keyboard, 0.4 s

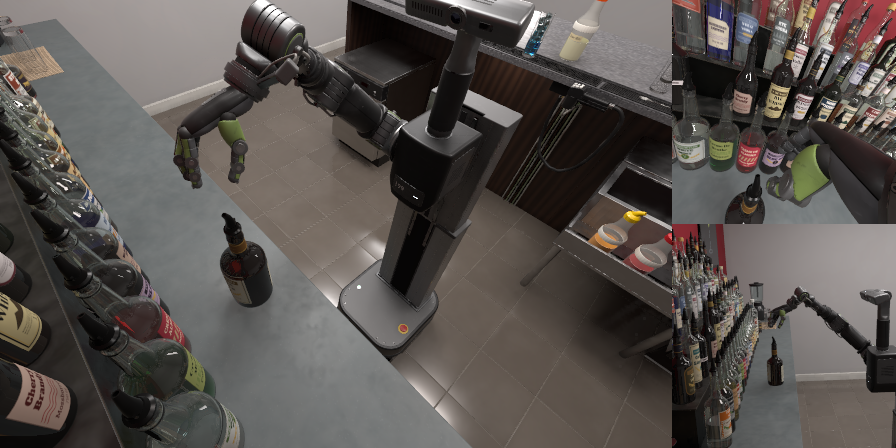R -170 334 362, 4 91 -41, -96 -8 -27, 37, tips 16 24 113, 25 76 114, 6 78 114, -11 79 111, -28 80 98. Camera 650, 3 77 63, 100 -3 0

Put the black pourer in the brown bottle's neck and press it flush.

> d9 f42 s17 i4 e1 j2 z3 thumb 0 -1 0 middle -1 1 0 little 0 -4 2
